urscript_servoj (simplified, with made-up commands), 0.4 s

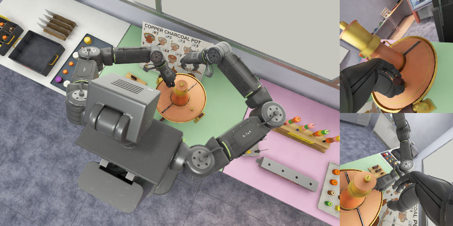R joints 78 37 -80 102 101 -61 -36, 468 -25 377, 3 3 -100, -9 100 3, 30, tips 13 18 105, 20 61 105, 6 60 105, -9 34 55, -18 33 50. L joints 54 37 -79 93 94 -61 -66, 427 68 190, 1 1 -100, 34 94 1, 19, tips 14 -24 104, 20 -54 105, 5 -56 105, -8 -33 49, -18 -33 44. Torso joints 902. Base. Camera 24 -140 1228, 24 12 -96, 43 -90 0
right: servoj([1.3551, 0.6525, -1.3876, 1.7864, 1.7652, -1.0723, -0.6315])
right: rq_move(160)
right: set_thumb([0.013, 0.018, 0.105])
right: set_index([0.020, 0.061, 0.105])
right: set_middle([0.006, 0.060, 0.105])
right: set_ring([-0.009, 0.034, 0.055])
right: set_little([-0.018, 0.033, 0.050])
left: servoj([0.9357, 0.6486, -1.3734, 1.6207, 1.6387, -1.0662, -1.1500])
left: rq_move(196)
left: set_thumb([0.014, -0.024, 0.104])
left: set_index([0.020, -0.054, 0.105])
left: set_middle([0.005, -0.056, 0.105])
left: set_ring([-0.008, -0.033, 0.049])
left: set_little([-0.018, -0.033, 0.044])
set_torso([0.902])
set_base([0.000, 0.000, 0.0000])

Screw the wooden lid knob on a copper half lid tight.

right: servoj([1.3556, 0.6542, -1.3876, 1.7914, 1.7643, -1.0714, -0.6283])
right: rq_move(159)
right: set_thumb([0.013, 0.017, 0.105])
right: set_ring([-0.009, 0.034, 0.056])
left: servoj([0.9968, 0.5633, -1.4144, 1.4993, 1.7525, -1.2416, -1.4644])
left: rq_move(243)
left: set_thumb([0.013, -0.035, 0.101])
left: set_index([0.020, -0.048, 0.104])
left: set_middle([0.005, -0.051, 0.103])
left: set_ring([-0.009, -0.034, 0.048])
left: set_little([-0.017, -0.034, 0.044])
set_base([0.000, 0.000, -0.0002])
